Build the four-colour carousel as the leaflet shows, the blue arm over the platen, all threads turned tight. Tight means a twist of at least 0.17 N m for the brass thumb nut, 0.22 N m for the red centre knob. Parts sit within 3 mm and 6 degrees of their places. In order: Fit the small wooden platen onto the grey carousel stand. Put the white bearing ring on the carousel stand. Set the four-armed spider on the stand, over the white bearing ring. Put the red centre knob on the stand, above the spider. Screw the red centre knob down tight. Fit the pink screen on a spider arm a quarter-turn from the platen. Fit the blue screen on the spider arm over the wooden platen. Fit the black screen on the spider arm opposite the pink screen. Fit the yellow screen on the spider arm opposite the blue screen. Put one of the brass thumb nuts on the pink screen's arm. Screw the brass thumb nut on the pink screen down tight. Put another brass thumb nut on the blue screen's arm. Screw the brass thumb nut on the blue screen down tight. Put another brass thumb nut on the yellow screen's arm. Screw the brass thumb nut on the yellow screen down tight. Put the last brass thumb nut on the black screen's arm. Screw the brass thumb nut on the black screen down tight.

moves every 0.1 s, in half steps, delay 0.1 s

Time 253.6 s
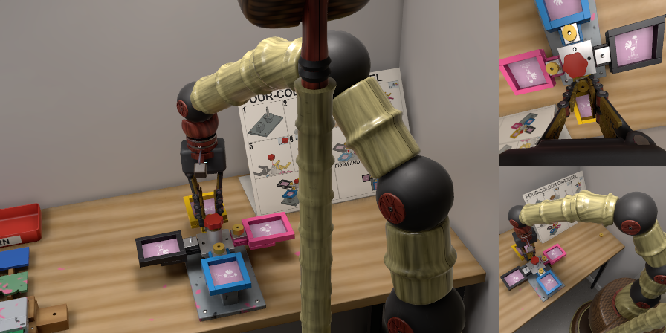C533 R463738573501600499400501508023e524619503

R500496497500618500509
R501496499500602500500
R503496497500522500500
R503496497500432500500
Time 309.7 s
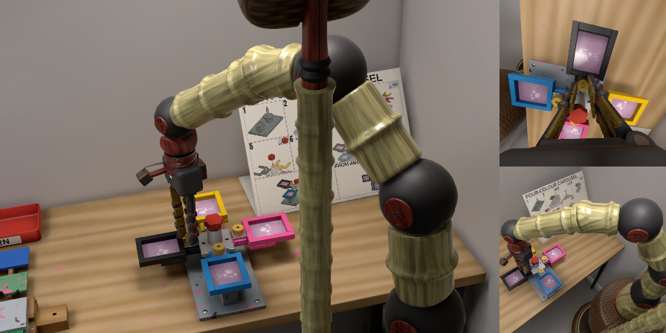C533 R453738557501600498465502594023e522618497

R501496499500606500500
R501496499501550501500
R501496499501492501500
R503496497500466500500
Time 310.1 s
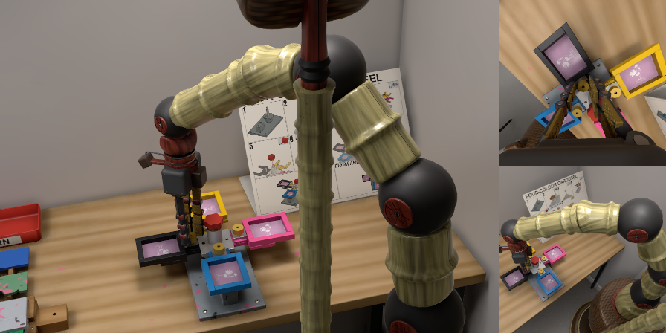C533 R453738557501600499532501595032e522618497

R503496497500462500500
R501496499500460500500
R501496499500454500500
R503496497500428500500
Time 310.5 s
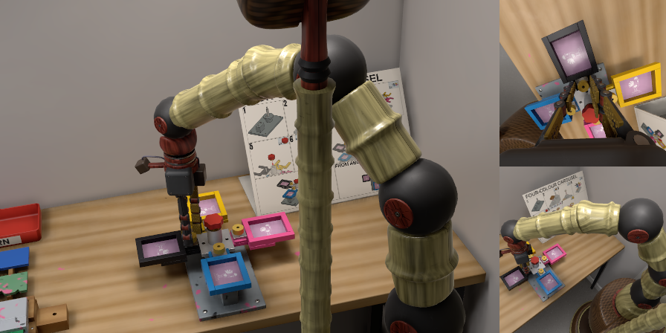C533 R453738557501600499505501600032e522618497

R504496499500400503500
R504496499500386503500
R504496499500384500486
R503498497500382500500
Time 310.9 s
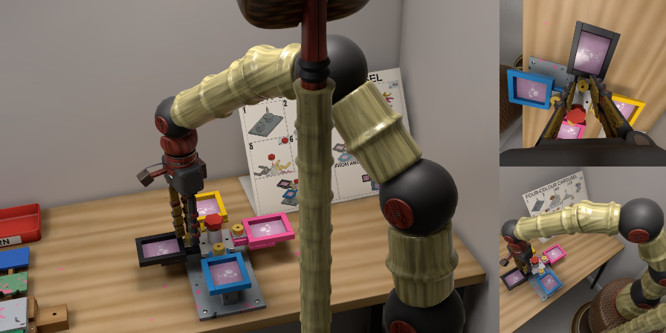C533 R453738557500600499440501580032e522618496

R501498499500390500500
R501496499500432500500
hold
hold
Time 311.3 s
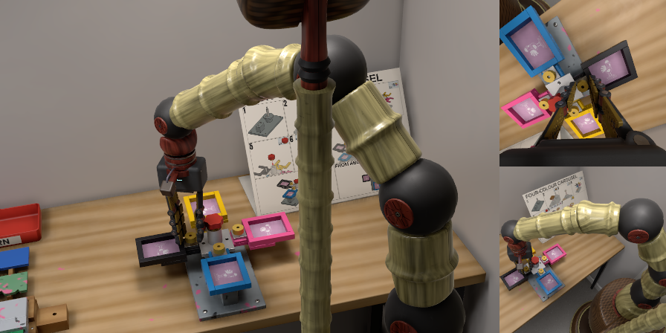C533 R453738557501600499402501519026e522618496

R501496499501500501500
hold
R501496499500500500494
hold
